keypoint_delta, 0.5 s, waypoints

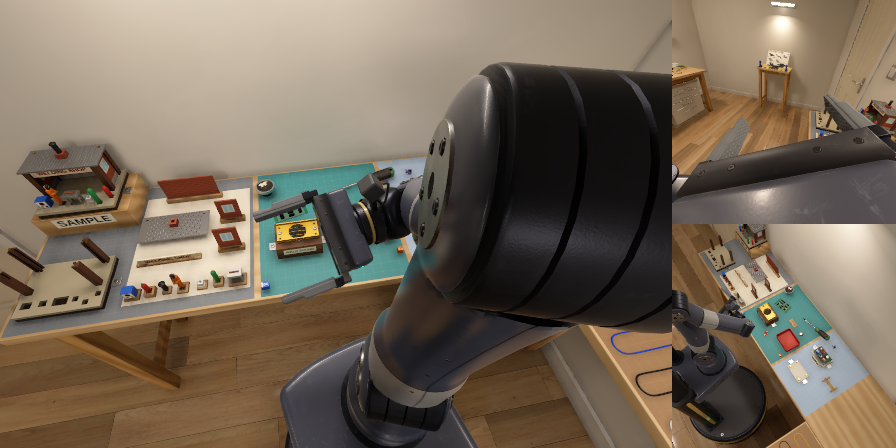R -81 366 229, -93 7 -36, -36 -39 84, 110. Base. Head -24 52. Camera 715, 0 79 61, 100 0 0

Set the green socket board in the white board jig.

R502501502500498500500499500 B530395433
